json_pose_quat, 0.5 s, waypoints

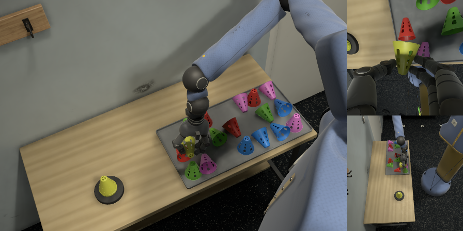R 591 -202 168, 7 15 -99, -65 -74 -16, 35, tips 0 -32 176, 15 30 178, -15 20 178. Base. Camera 56 487 1570, 39 -45 -80, -82 -57 -8
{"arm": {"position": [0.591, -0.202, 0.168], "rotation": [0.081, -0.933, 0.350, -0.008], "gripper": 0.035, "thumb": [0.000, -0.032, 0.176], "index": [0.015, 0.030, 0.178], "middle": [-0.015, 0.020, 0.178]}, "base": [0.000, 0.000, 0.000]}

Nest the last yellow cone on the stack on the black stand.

{"arm": {"position": [0.686, -0.098, 0.189], "rotation": [0.238, -0.848, 0.416, 0.226], "gripper": 0.021, "thumb": [0.000, -0.024, 0.174], "index": [0.015, 0.024, 0.176], "middle": [-0.015, 0.013, 0.176]}}
